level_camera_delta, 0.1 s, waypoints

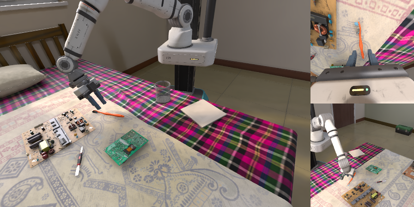R -300 394 559, 42 90 -14, 33 0 94, 34. Camera 455, -5 59 81, 100 8 0

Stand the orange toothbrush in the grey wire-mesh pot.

R505510495500500500500
